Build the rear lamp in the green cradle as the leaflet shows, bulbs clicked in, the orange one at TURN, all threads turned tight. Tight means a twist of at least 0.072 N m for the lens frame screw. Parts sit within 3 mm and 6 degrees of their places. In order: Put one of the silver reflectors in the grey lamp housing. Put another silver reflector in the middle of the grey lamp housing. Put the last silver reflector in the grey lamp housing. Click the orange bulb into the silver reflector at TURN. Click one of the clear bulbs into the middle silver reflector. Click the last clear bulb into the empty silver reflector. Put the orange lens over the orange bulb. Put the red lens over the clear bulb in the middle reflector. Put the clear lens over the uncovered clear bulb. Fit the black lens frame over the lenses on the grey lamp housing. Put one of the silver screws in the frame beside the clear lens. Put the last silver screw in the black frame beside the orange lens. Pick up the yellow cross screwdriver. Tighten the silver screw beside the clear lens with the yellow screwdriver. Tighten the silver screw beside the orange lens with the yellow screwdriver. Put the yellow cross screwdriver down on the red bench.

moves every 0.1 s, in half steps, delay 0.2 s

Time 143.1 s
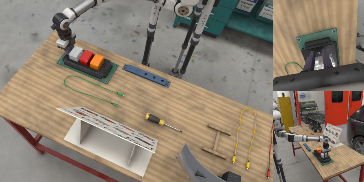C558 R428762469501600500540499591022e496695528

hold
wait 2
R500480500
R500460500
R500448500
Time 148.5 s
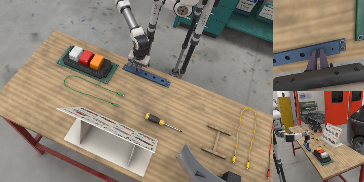C558 R527770450501600500408501540010e498694534

hold
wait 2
R500488500
R500476500
R500468500
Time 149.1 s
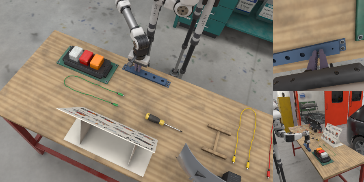C558 R527770450501600500408501540008e498694534

R500468500
R494478500500496500500
R489488501500490500500
R480490498500480500500
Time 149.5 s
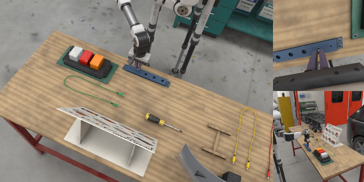C558 R527764450501600500408501540008e498690534

R472486499500472500500
R466484499500466500500
R464486498500464500500
R464486498500464500500
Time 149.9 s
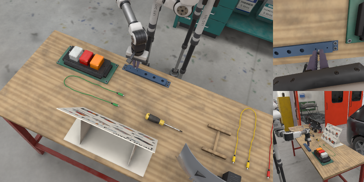C558 R522761449501600500404500527008e499689536

R463486499500464500500
R463486499500464500500
R462486498500464500500
R462488498500464500500
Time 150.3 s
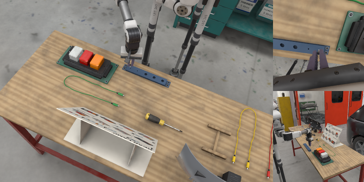C558 R515758449501600500400501500008e499689538

R463490496501464501500
R462490498501464501500
R462490498500464500500
R463490499500466500500
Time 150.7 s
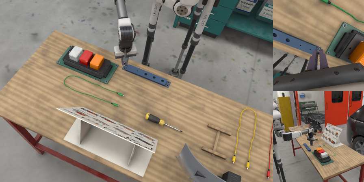C558 R505755449500600501405500470008e499689538

R463492499500466500500
R462492498500464500500
R460494496500464500500
R462494498500464500500e497514497
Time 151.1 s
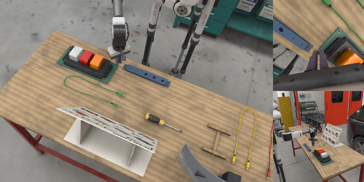C558 R497753448500600501416501446008e499689538

R462496498500464500500e497514497
R460496499500464500500
R459496498500464500500
R459498498500464500500
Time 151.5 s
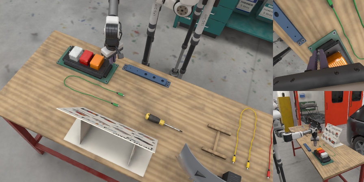C558 R489752448500600501431501427008e499691538

R463500499500466500500
R472510499499474501500
R483518498499484501500
R493516499
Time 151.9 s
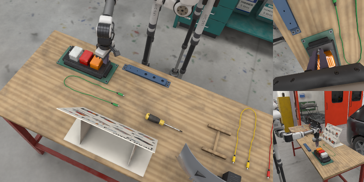C558 R481751448500600501453501412008e498692536

hold
hold
hold
R501504501
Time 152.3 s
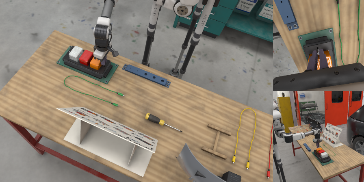C558 R479754447500600500459500409008e498694536

R503510503501498499500
R503516503
R503518503
R500516503
R499514501
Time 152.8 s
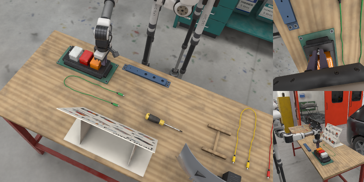C558 R479756448500600501460501408008e498695536

R500510500
R500508500
hold
hold
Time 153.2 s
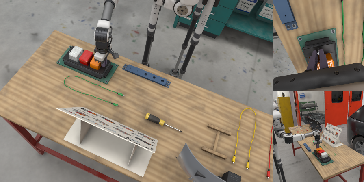C558 R479759448500600501460501408008e498696536

hold
R501502499
R501506499
R501508499
R500514500
R500516500
R500516500
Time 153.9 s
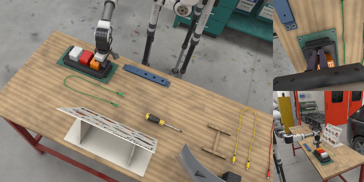C558 R479760448500600501460501408008e498697536

hold
hold
hold
R500506500
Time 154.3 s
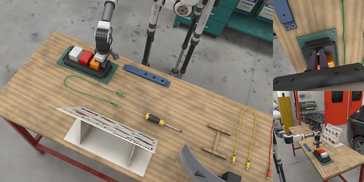C558 R479760448500600501460501408009e498697536

R500500500
R500494500
R500488500
R499492501
R499502501
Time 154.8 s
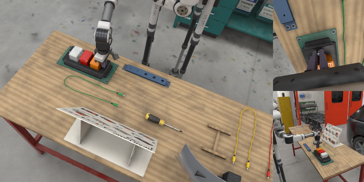C558 R479760448500600501460501408008e498697536

R499510499
R499512499
R500512500
R500510500
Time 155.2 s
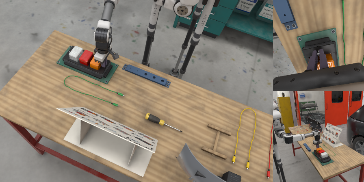C558 R479760448500600501460501408008e498697536

hold
hold
R501506501
R501500501
